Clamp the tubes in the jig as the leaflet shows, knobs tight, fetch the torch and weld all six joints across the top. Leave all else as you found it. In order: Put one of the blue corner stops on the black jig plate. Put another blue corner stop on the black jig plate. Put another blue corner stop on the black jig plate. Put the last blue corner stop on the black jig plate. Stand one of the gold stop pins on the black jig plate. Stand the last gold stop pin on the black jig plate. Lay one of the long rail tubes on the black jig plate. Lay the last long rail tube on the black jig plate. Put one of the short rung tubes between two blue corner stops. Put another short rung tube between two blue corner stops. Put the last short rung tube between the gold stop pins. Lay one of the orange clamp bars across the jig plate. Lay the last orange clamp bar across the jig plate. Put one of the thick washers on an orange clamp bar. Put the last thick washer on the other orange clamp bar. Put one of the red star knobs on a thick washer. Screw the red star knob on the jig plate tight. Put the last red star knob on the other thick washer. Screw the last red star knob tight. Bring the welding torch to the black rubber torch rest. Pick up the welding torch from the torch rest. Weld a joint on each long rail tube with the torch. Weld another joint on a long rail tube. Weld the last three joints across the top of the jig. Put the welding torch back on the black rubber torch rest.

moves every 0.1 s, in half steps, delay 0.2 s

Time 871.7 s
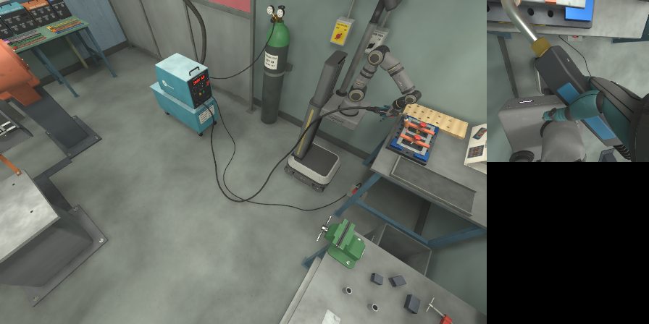C556 R728743522483550585483583447052t530512607i521618585m504537579e690663548

hold
hold
hold
B500504500
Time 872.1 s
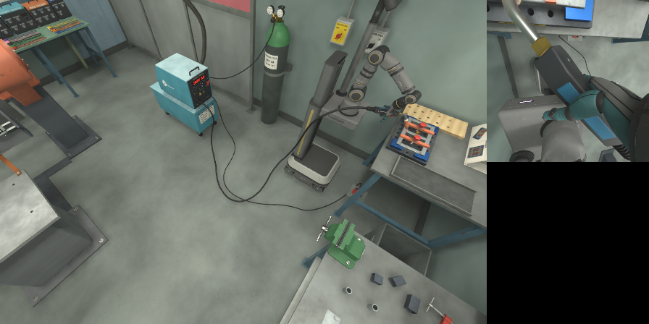C556 R728743522483550585483583447054t530513607i523622580m504537579e690663548

B500515500
B500530500
B500545500
B501555501
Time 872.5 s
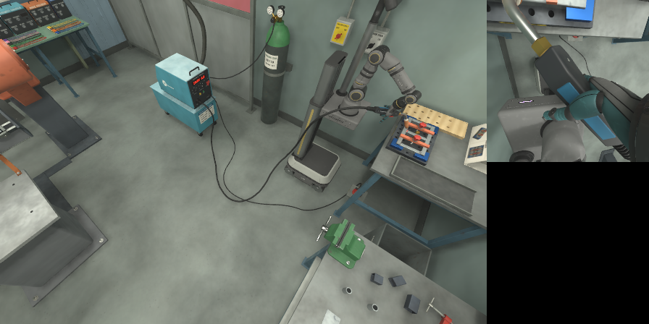C556 R729743524483550585483584448054t530513607i523622580m504537579e693663552

B501560501
B501560500
B500554500
B500544500
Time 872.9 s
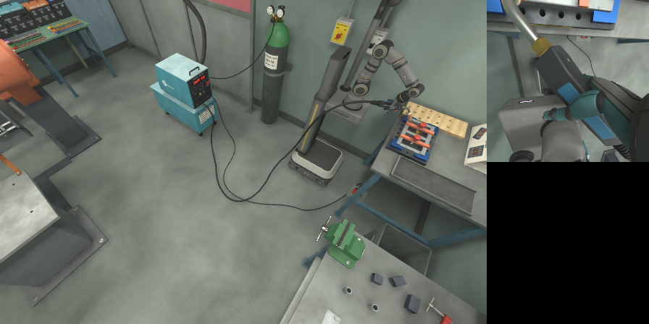C556 R742743539483550585483583447054t530513607i523622580m504537579e704663565

B500530500
hold
hold
hold
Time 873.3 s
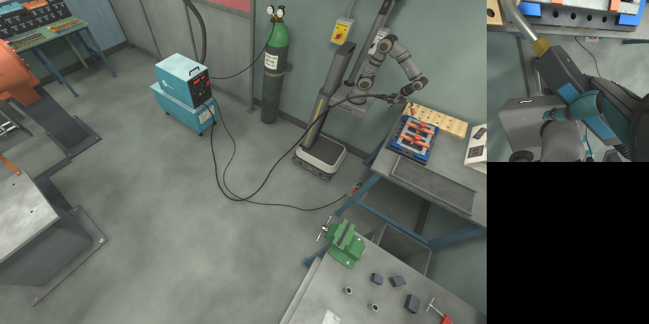C556 R753743554482550585484583447054t530513607i523622580m504537579e715663580

hold
hold
hold
hold
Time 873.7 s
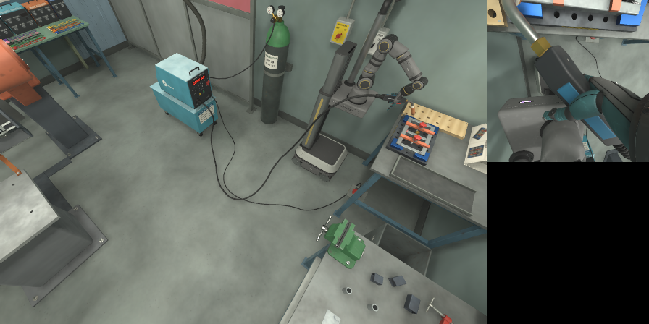C556 R754743554483550585484584447054t530513607i523622580m504537579e716663580

hold
hold
hold
hold
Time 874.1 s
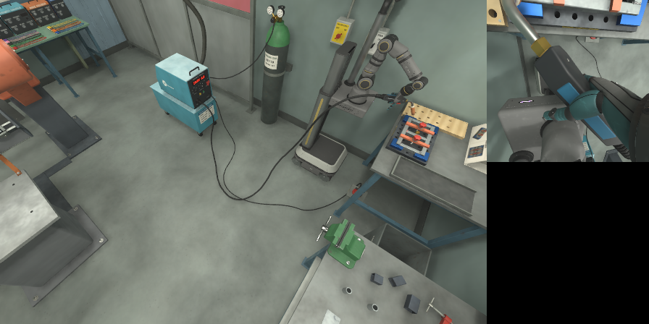C556 R754743554483550585484584447054t530513607i523622580m504537579e716663580

hold
hold
Ri499494507
Ri497489512
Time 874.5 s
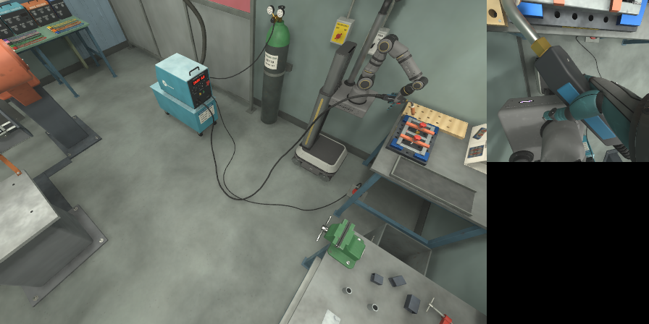C556 R753743554483550585484584447054t530513607i523622580m504537579e716663580

hold
Ri499495506
Ri501499501
hold
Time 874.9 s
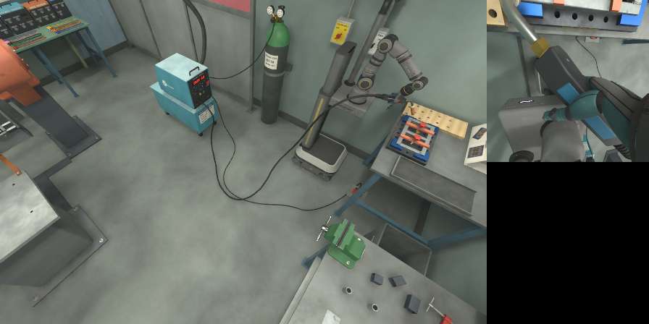C556 R753743554483550585484584447051t530512607i521616587m504537579e716663580

Ri502500500
hold
hold
hold
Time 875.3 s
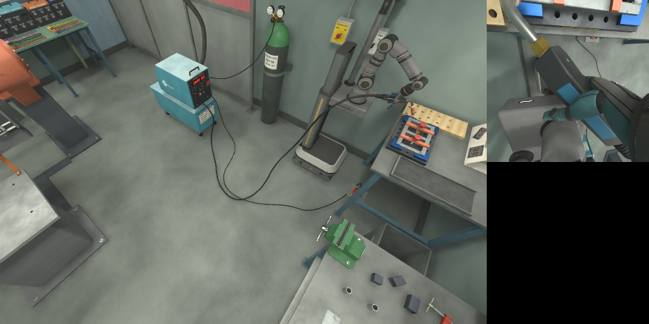C556 R753743554483550585484584447051t530512607i522616586m504537579e716663580

Ri497491509
hold
Ri498492507
Ri500498502
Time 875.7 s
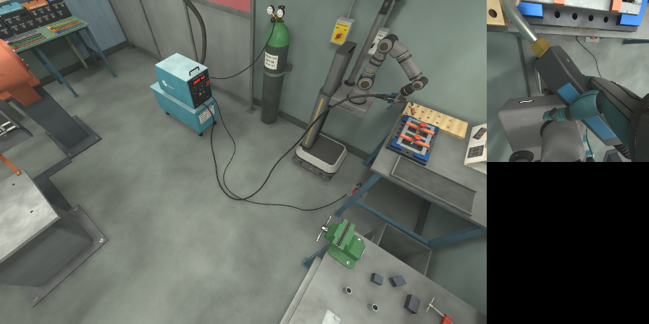C556 R753743554483550585484584447051t530512607i522616587m504537579e716663580

Ri501499501
Ri502498502
Rt501519499
hold
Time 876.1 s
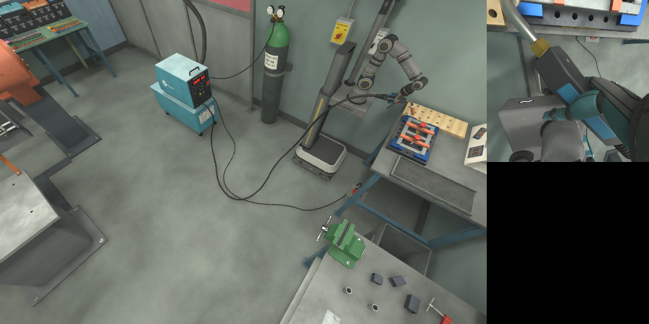C556 R753743554483550585484584447050t530512607i521613590m504537579e716663580

hold
Ri499496504
Ri498489509
hold
